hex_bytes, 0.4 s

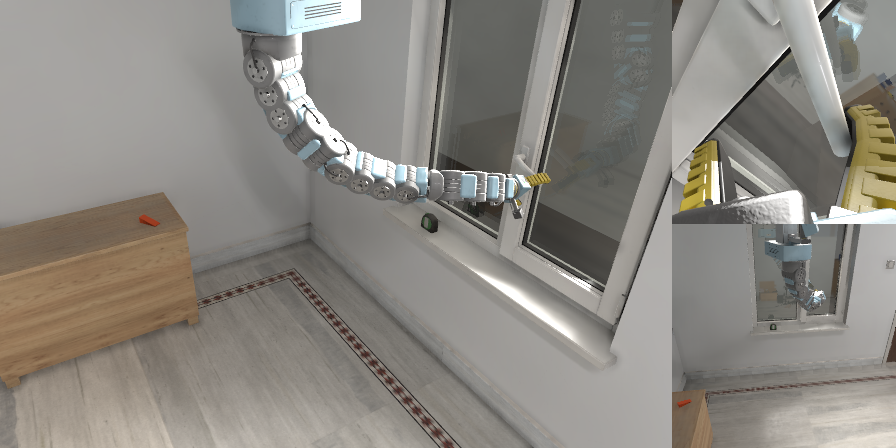R 641 749 1517, 78 31 55, 51 -81 -27, 92. Base. Camera 1104, 0 50 86, 100 -1 0

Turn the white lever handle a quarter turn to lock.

8E766A88E7EA812C0A000800800800
